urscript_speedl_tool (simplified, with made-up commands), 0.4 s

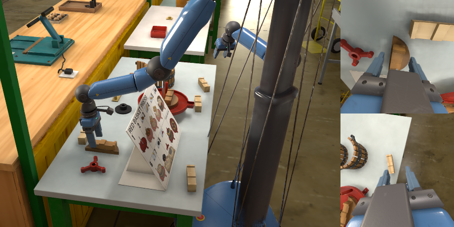R 291 775 1861, -14 84 53, 97 0 25, 45. L -294 948 1303, 14 99 -2, 16 0 99, 70. Base. Camera 1761, 2 53 85, 100 -3 0

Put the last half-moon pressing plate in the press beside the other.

right: speedl(in_tool([0.000, 0.000, 0.000, 0.00, 0.00, 0.00]), a=5)
right: rq_move(132)
left: speedl(in_tool([0.003, 0.001, 0.042, 0.00, 0.00, 0.00]), a=5)
left: rq_move(65)
set_base([0.000, 0.000, 0.000])
